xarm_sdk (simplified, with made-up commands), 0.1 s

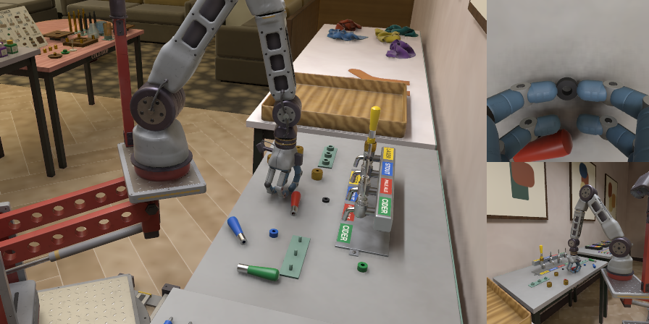R 626 -155 5, 1 0 -100, 79 61 1, 17, tips 18 -17 130, 18 16 130, -18 16 129, -18 -16 129. Base. Camera 129 -1254 700, 29 85 -45, 95 -31 2
arm.set_servo_cartesian([626.4, -154.8, 5.5, 179.7, 0.5, 127.7])
arm.set_gripper_position(111)
arm.move_thumb(18.4, -16.5, 129.8)
arm.move_index(18.4, 16.0, 129.8)
arm.move_middle(-18.4, 15.7, 129.2)
arm.move_ring(-18.4, -15.6, 129.1)
base.move(0.0, 0.0, 0.0)

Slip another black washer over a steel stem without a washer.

arm.set_servo_cartesian([634.6, -164.4, 39.0, 179.7, 0.5, 128.5])
arm.set_gripper_position(89)
arm.move_thumb(18.4, -14.5, 129.6)
arm.move_index(18.4, 14.5, 129.3)
arm.move_middle(-18.4, 15.5, 129.2)
arm.move_ring(-18.4, -15.0, 129.2)
